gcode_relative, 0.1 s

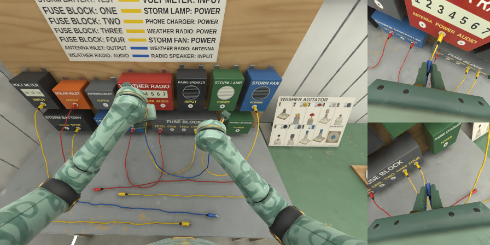R 461 -118 997, 54 -22 -82, -37 -93 0, 11. L 509 159 1067, 56 12 -82, 20 -98 -1, 11. Base. Head 0 47. Camera 115 0 1476, 68 0 -74, 0 -100 0

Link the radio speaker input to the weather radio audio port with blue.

T1 G91 G1 X3.4 Y6.2 Z4.7 A-0.2 B0.0 C2.4 S0.4
T2 G91 G1 X11.7 Y-6.8 Z-3.0 A0.1 B-0.3 C-2.7 S0.5
